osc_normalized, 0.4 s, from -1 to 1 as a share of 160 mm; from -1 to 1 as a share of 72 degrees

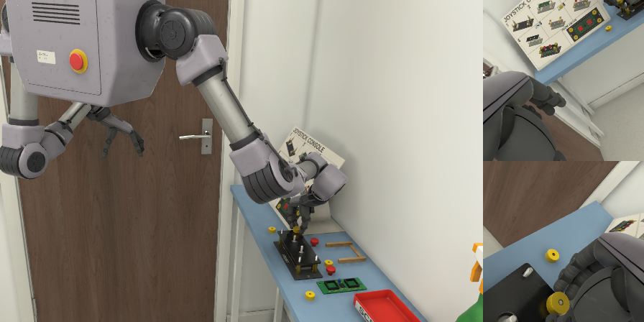R 406 -415 865, -1 -1 -100, 61 79 -2, 24, tips 15 28 124, 22 67 125, 5 68 125, -12 43 56, -28 40 51. L 320 189 1018, 0 -1 -100, -70 72 0, 96, tips 15 12 123, 26 -105 124, 5 -106 125, -16 -106 122, -40 -102 103. Base. Camera -721 -684 1484, 87 37 -34, 41 -91 6

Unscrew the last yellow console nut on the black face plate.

[0.004, 0.011, 0.002, -0.001, 0.001, -0.631, 0.40, 0.000, 0.000, 0.000, 0.001, 0.002, -0.006, 0.000, 0.000, 0.000, -0.001, -0.013, 0.037, -0.001, -0.007, 0.025, 0.000, 0.000, 0.000, 0.000, 0.000, 0.000, -1.00, 0.000, 0.000, 0.000, 0.000, 0.000, 0.000, 0.000, 0.000, 0.000, 0.000, 0.000, 0.000, 0.000, 0.000, 0.000, 0.000, 0.000, 0.000]
